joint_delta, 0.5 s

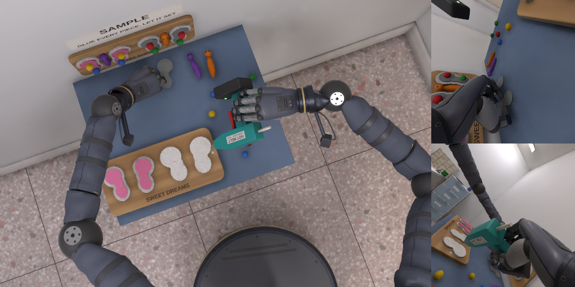R joints 60 30 -59 85 130 -47 -78, 555 44 944, 13 70 -70, -14 71 69, 22, tips 15 26 125, 21 64 125, 4 63 125, -12 62 122, -28 60 109. L joints 70 44 -80 61 110 -41 -87, 711 283 781, 49 10 -87, -21 98 0, 10, tips 17 -28 107, 18 -62 109, 7 -43 74, -10 -40 66, -22 -39 59. Torso joints 598. Base. Camera 318 136 2164, 14 -2 -99, -13 -99 0

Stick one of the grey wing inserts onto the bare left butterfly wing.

R500502501503500501501485t500534487i500484494m500492496r500496498l500499499 L545556474609461497595490t500497498i500504498m500500495r500499495l501499495 B500500500
